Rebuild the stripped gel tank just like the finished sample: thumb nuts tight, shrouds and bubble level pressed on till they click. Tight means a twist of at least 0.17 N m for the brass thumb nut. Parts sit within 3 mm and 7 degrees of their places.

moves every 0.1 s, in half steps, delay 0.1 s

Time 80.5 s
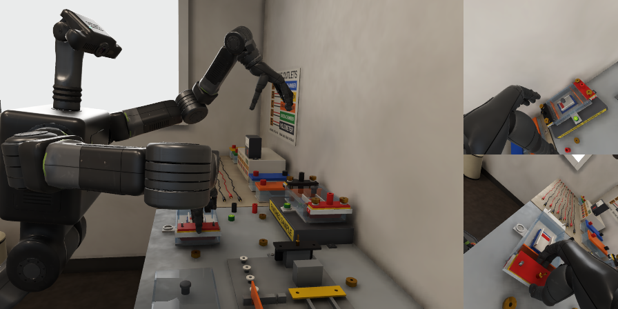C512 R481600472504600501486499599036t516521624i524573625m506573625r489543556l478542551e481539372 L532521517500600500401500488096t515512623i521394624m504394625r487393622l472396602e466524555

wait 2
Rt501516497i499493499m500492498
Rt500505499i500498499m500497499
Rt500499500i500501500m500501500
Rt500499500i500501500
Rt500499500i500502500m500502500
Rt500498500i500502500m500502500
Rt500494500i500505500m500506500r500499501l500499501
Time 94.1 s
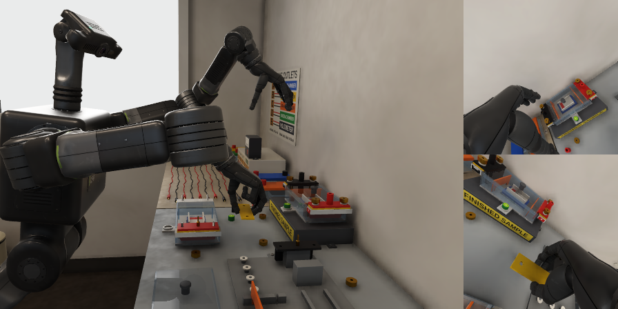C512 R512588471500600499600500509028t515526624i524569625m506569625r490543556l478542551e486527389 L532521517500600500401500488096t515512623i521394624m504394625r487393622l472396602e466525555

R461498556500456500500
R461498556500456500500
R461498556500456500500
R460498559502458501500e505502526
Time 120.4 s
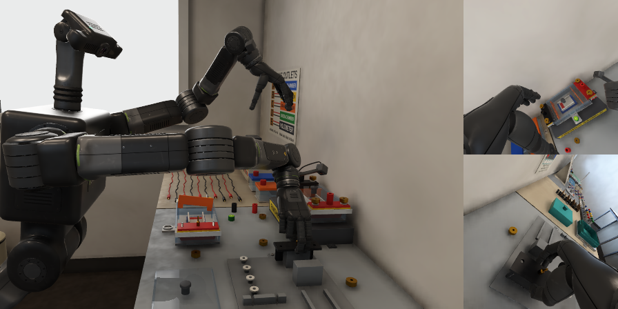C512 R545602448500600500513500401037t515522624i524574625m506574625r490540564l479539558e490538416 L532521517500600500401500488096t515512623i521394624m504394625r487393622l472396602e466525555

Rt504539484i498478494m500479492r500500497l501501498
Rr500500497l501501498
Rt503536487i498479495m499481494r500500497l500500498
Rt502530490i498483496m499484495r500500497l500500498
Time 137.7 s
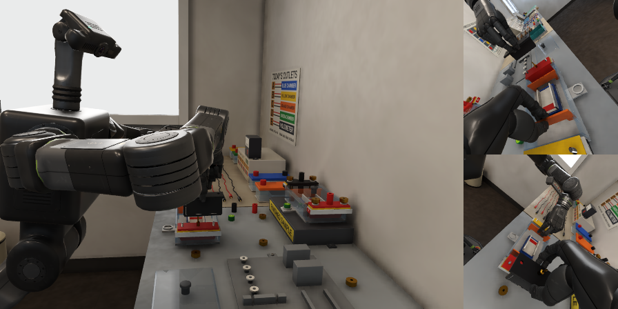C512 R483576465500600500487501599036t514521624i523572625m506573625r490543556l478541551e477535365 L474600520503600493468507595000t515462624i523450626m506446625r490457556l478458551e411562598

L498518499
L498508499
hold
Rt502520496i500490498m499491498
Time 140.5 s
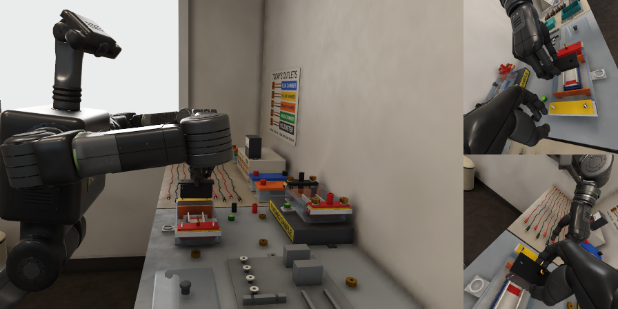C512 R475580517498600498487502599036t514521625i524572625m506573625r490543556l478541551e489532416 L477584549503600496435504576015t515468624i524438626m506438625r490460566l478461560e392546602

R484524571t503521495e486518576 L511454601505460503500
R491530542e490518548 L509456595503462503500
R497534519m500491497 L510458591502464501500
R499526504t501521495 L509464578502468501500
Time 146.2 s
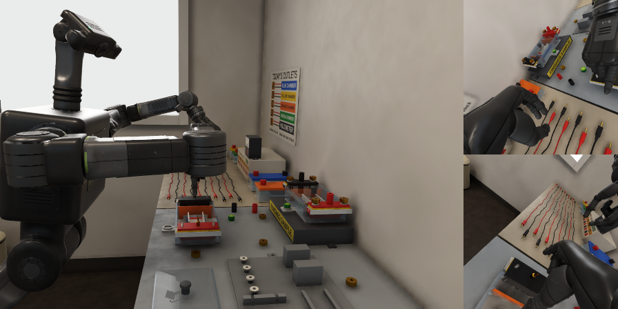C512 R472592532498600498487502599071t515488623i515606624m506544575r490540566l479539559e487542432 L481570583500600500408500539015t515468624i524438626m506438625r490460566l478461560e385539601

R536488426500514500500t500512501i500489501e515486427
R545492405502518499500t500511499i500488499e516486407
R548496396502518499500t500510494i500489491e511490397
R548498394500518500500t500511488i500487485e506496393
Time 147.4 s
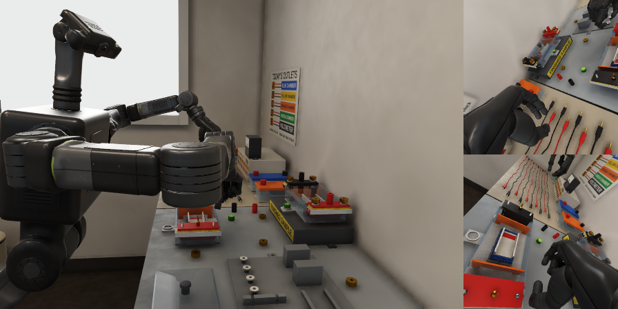C512 R497591480499600500521500598018t517523606i517569608m506544574r490540566l479539559e484541379 L481569583500600500408500539015t515468624i524438626m506438625r490460566l478461560e385539601

R548502394500518500500i500498499e458506420
R550506393500518500500t500507498i501492497m500500498r500500498l500500499e455508427
R545524407499518498500t500502500i500499500m500500499r500500501l500500501
R536554426499514498500t501506499i501495499m500500499r500500499l500500499
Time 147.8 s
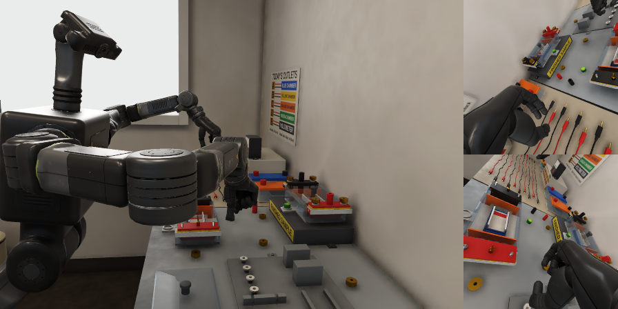C512 R507591460499600500533500594016t517524606i517566607m506544574r490540565l479539559e476541363 L481570583500600500408500539015t515468624i524438626m506438625r490460566l478461560e385540601

R518578454500508500500t500499501i499504501m500500501r500500501l501500501
R510578475500504500500i499503501
R505568488t500498501i499504501
R501552496
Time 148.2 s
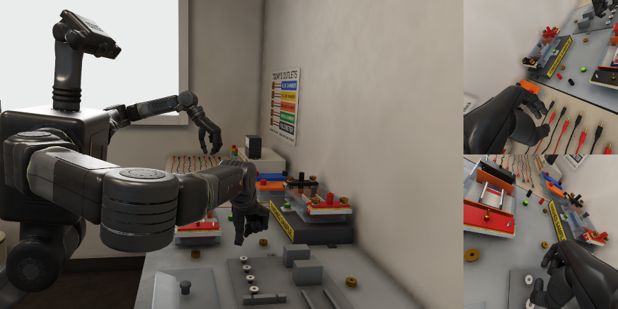C512 R512604450500600500539500592013t517527606i517566607m506544574r490540566l479539559e471547356 L481569583500600500408500539015t515468624i524438626m506438625r490460566l478461560e385539601

R498534501
hold
hold
hold
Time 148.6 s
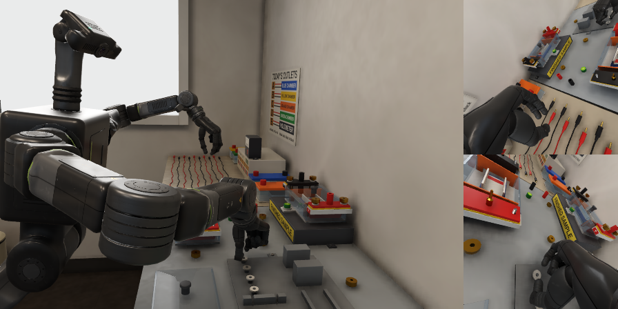C512 R512612450500600500540500592014t517526606i517568608m506544574r490540566l479539560e471551357 L481569583500600500408500539015t515468624i524438626m506438625r490460566l478461560e385539601

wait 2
R501508496500502500500t501505500i501495500e501496502
R501516496
R501516498
R499510498t500502500i500495500
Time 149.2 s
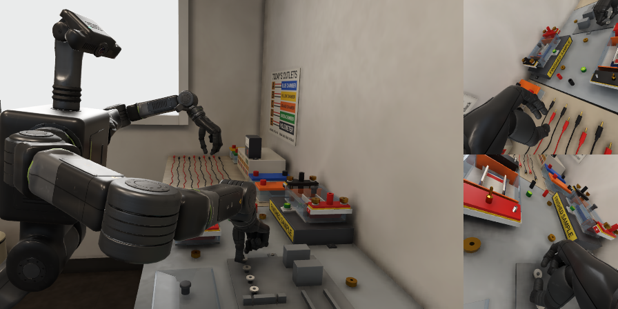C512 R512613449500600500540500592010t518529606i518564608m506544574r490540566l479539560e471550357 L481569583500600500408500539015t515468624i524438626m506438625r490460566l478461560e385539601

R499502498i500495500
Rt499501500i500495500
Rt500503500i501495500
Rt500501499i500498499
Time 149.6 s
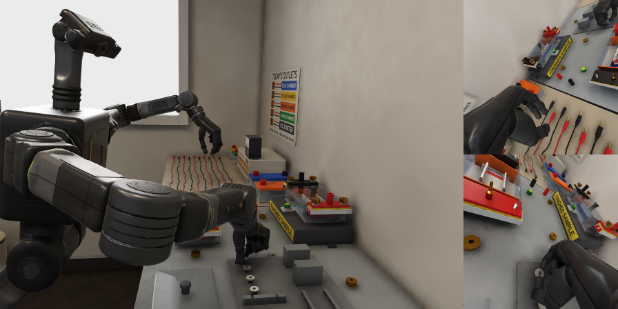C512 R512614449500600500540500591005t518531607i518560608m506544574r490540566l479539560e471551357 L481570583500600500408500539015t515468624i524438626m506438625r490460566l478461560e385539601

Rt501503498i501497498m500500497r500500497l500500498
Ri501497497
Rt500504498i501495498m500500497r500500497l500500497
Rm500500497r500500497l500500497
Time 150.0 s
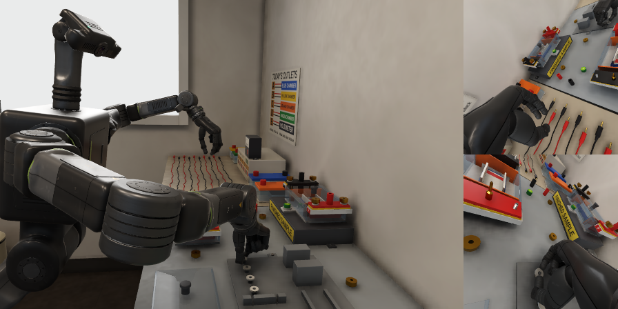C512 R512614449500600500540500591005t518532606i518560608m506544572r490540564l479539558e471551357 L481570583500600500408500539015t515468624i524438626m506438625r490460566l478461560e385539601

Rm500500497r500500497
R499492498m500500497r500500497l500501498
R498480499m500500497r500501497l500501498
R493464512
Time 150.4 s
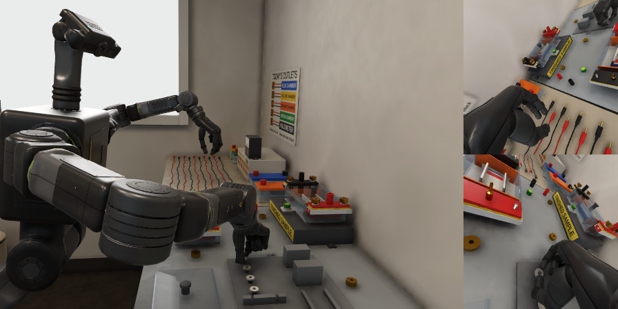C512 R512614449500600500540500591004t518532607i518560609m506544568r490540561l479540555e471551357 L481570583500600500408500539015t515468624i524438626m506438625r490460566l478461560e385539601

R487454535500496500500i501494497m500500497l500501498
R478456564500494500500
R468466589500490500500m500501498r499501499
R462474604500490500500e550486576
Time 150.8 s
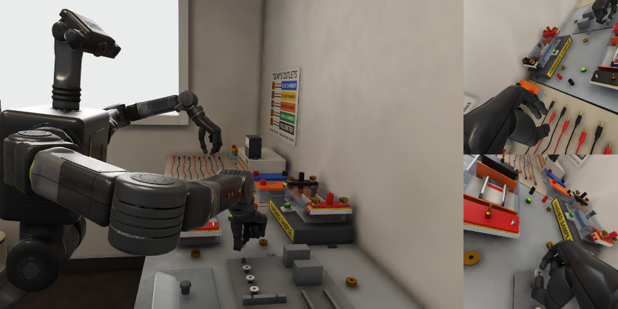C512 R510607455500600500539500592004t518532607i518560609m506544565r490541558l478541553e474549360 L481569583500600500408500539015t515468624i524438626m506438625r490460566l478461560e385539601

R462476610500490500500e550486584
R463476608500490500500e545488589
R461476608502488499500e538492593
R461476606502488499500e532490595
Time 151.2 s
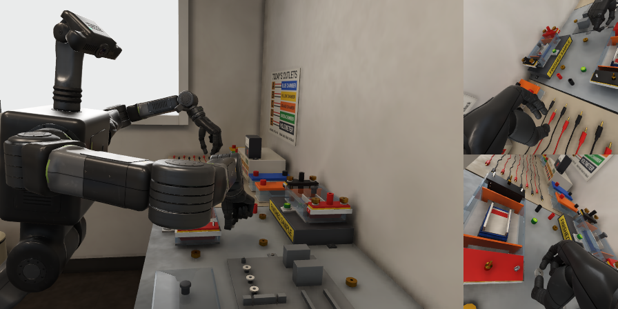C512 R503603476499600499532501595005t518532607i518560609m506545564r490542558l478541553e484546376 L481570583500600500408500539015t515468624i524438626m506438625r490460566l478461560e385540601

R461478606502490499500e527490600
R461478608500490500500
R461476608500490500500
R461476608502490499500
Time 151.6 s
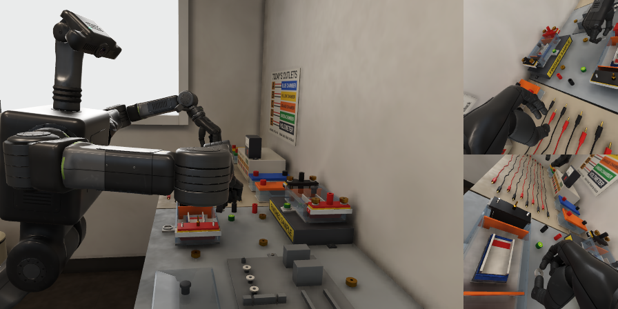C512 R496599497500600500525500597005t518532607i518560609m506545564r490542558l478541552e489544395 L481570583500600500408500539015t515468624i524438626m506438625r490460566l478461560e385539601

R461476606502490499500
R462478604501490498500e494488607
R462478604501490498500e488486607
R467488592502490499500e484492593
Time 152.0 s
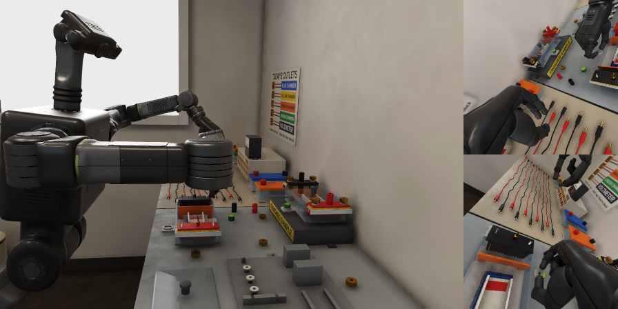C512 R489595518499600500518500598005t518532607i518560609m506545564r490542558l478541552e490543416 L481569583500600500408500539015t515468624i524438626m506438625r490460566l478461560e385539601

R472504572502492499500e484506577
R482518546
R489528522500498500500
R497526505
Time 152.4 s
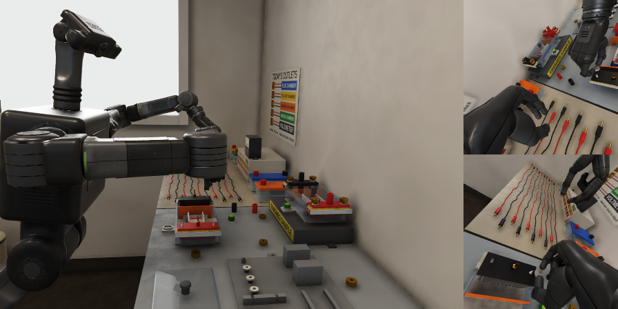C512 R484595534500600500513500599005t518532607i518560609m506545564r490542558l478541552e487543431 L481570583500600500408500539015t515468624i524438626m506438625r490460566l478461560e385539601

hold
hold
hold
R498500499502500499500
R498502499
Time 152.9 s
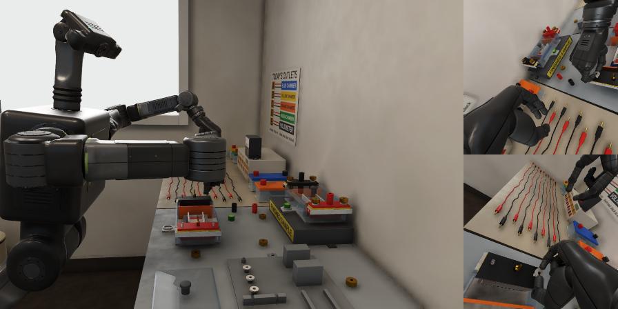C512 R484598535500600500513500599005t518532607i518560609m506545564r490542558l478541552e487545432 L481569583500600500408500539015t515468624i524438626m506438625r490460566l478461560e385539601

R499504496502500499500
R499504498
R499506498
R498508499
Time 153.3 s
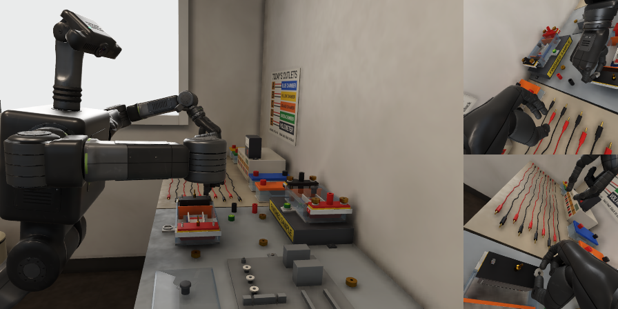C512 R484599535500600501513499599005t518532607i518560609m506545564r490542558l478541552e487546432 L481570583500600500408500539015t515468624i524438626m506438625r490460566l478461560e385539601

R498510499
R498510499t501503499r500501499e499518502
Re499516502
hold
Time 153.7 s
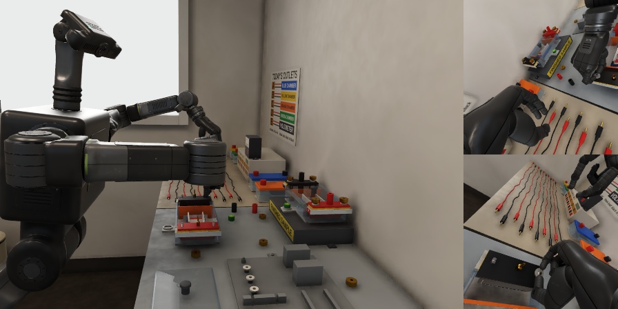C512 R484601535500600501513499599005t518532607i518560609m506545564r490542558l478541552e487548432 L481570583500600500408500539015t515468624i524438626m506438625r490460566l478461560e385539601

hold
hold
Rt500503499i501496498
Rt500501499i500499499
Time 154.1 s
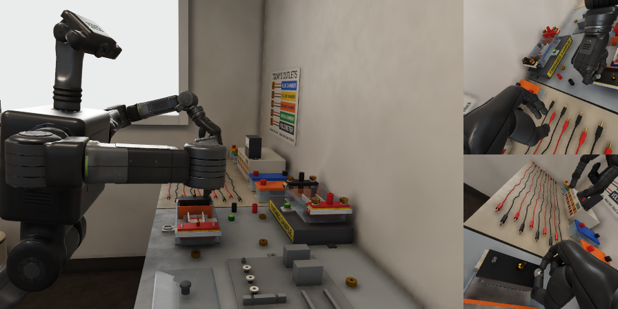C512 R484602535500600501513499599005t518532607i518559608m506545564r490542557l478541552e487549432 L481569583500600500408500539015t515468624i524438626m506438625r490460566l478461560e385539601

Rt500499500i500501500
Rt500498500i500502500
Rt500497500i500502500
Rt499495500i499507500m500499503r500500502l500500502
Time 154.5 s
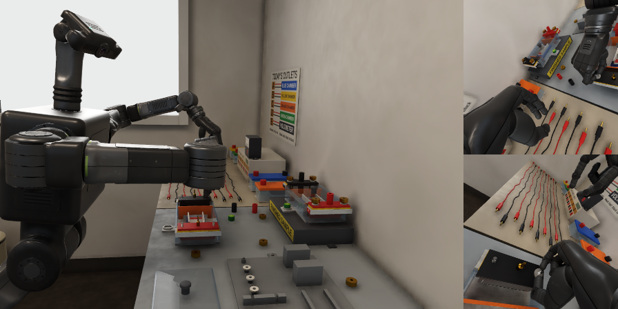C512 R484602535500600501513499599006t518531607i518560608m506545564r490542557l478541552e487549432 L481570583500600500408500539015t515468624i524438626m506438625r490460566l478461560e385539601

Rt499495500i499508500m500500506l500500503
Rt499497499m500499507r500498506l501498505
Rm500500506l500499503
Ri500500499m500500504r500500504
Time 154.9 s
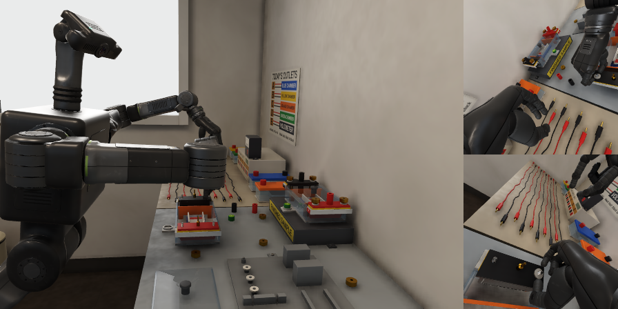C512 R484602535500600501513499599014t517526607i518567608m506544568r490542559l478541554e487549432 L481570583500600500408500539015t515468624i524438626m506438625r490460566l478461560e385539601

R499496496m500500503r500500502l500500502
R499482496r500500502
R500468494
R506460476499502498500r500500502
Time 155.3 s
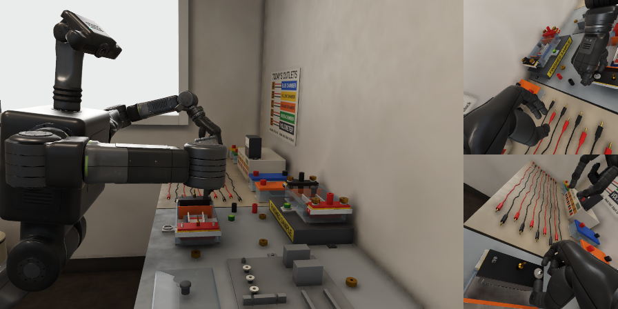C512 R484601535500600501513499599015t517525606i517568607m506544574r490541564l478540558e487549432 L481570583500600500408500539015t515468624i524438626m506438625r490460566l478461560e385539601

R513464449499504498500l501500501
R521476418500506500500
R530492396500508500500l501499501
R533504385501508502500e510498394
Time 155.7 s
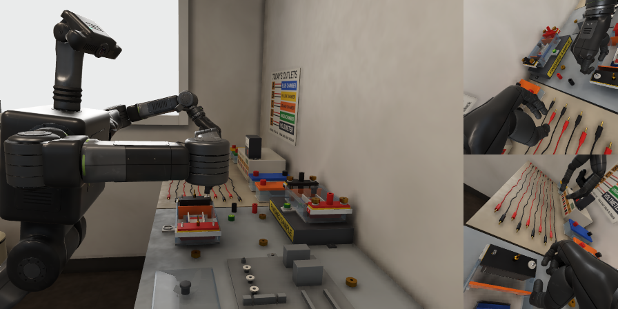C512 R486595527501600501515499599015t517525606i517568607m506544574r490541566l479540559e489545424 L481570583500600500408500539015t515468624i524438626m506438625r490460566l478461560e385539601

R532506383500508500500
R530504384500508500500
R532506383500508500500
R534506383498508501500
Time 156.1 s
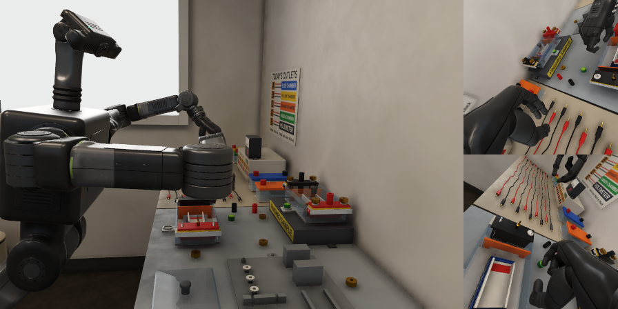C512 R492596505501600501521499598015t517525606i517568607m506544574r490541566l479539560e490546402 L481569583500600500408500539015t515468624i524438626m506438625r490460566l478461560e385539601

R532506383498508501500e475500395
R532506383498510501500e468496399
R533506385501510502500e462498400
R533506385501508502500
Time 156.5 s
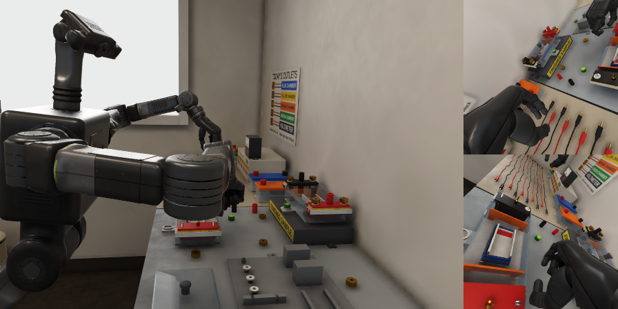C512 R499597482501600501526499596015t517525606i517568607m506544574r490541566l479539560e485546380 L481570583500600500408500539015t515468624i524438626m506438625r490460566l478461560e385539601

R533506385498508501500
R533504385498508501500
R532506383500508500500
R532508383500508500500e441500427
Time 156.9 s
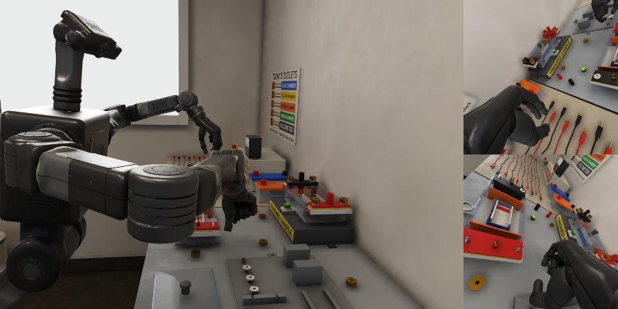C512 R505599460500600500532500595015t517525606i517568607m506544574r490541566l479539560e476547362 L481569583500600500408500539015t515468624i524438626m506438625r490460566l478461560e385540601

R533508385500508500500e440496433
R532510390498508501500
R528518397498508501500
R522534421500506500500
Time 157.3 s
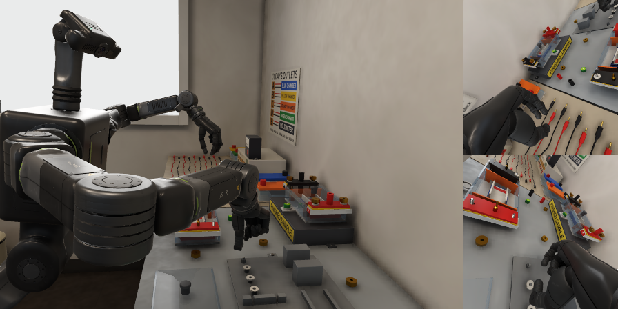C512 R511601439500600501537499593015t517525606i517568607m506544574r490541566l479539560e464547349 L481569583500600500408500539015t515468624i524438626m506438625r490460566l478461560e385539601

R515548448500504500500
R506550476
R504540491
R499524498
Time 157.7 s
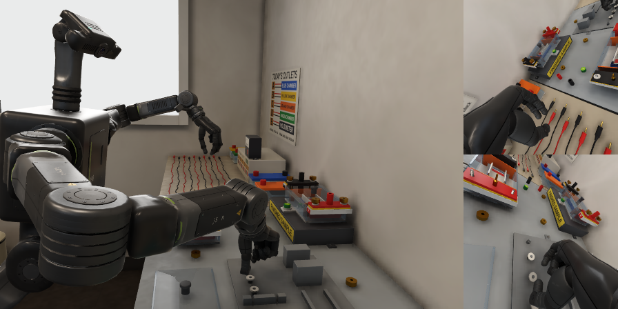C512 R515609427500600501540500592015t517525606i517568607m506544574r490541566l479539560e458550344 L481569583500600500408500539015t515468624i524438626m506438625r490460566l478461560e385539601

hold
hold
hold
R500506500t500505500i500495500
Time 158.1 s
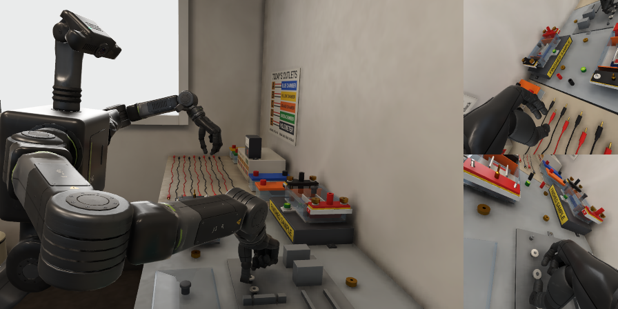C512 R515612427500600500540500592015t517525606i517568607m506544574r490541566l479539560e459552345 L481569583500600500408500539015t515468624i524438626m506438625r490460566l478461560e385539601

R501512502500502500500
R501514502
R500508500i500495500
Rt500501500
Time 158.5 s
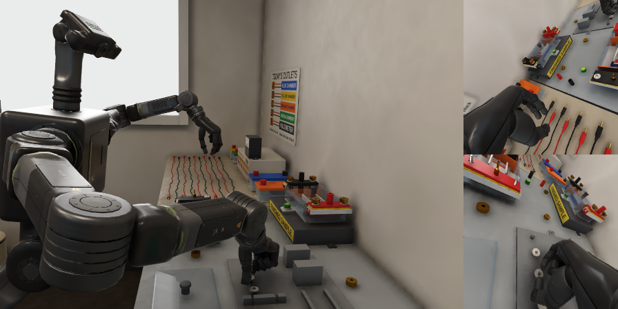C512 R515614427500600500541500591008t517530606i518563608m506544574r490541566l479539560e459552345 L481569583500600500408500539015t515468624i524438626m506438625r490460566l478461560e385539601

Rt500502500i500495500
Rt500503500i500495500
Rt500504500i500495500
Rt501501499i501498499r500500499l500500499
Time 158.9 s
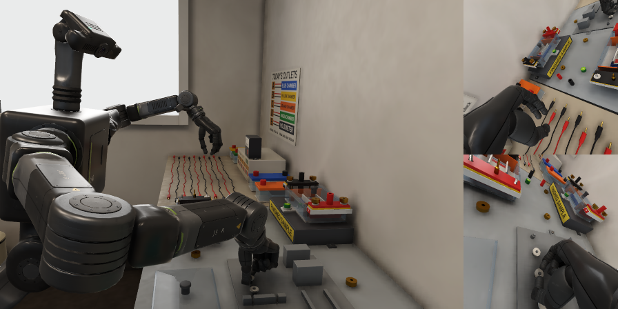C512 R515614427500600500541500591005t517531607i518559609m506544574r490541566l479539560e459553345 L481569583500600500408500539015t515468624i524438626m506438625r490460566l478461560e385539601

Rt501503498i501496497m500500497r500500497l500500498
Rt501503497l501500497
Rt501505498i501494497m500500497r500500497
Rm500500497r500500497l501501497
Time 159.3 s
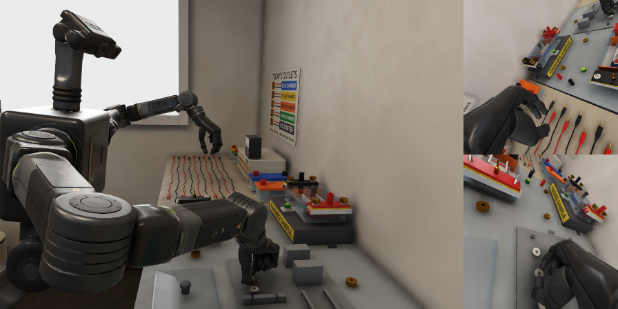C512 R515614427500600500541500591005t518532607i518560608m506544571r490541564l479539558e459553345 L481569583500600500408500539015t515468624i524438626m506438625r490460566l478461560e385539601

R498492499t500504498m500500497r500500497
R498480501m500500497r500500497l500500498
R489464507500496500500m500500497r500500497l500500498
R475454521500492500500e505478503
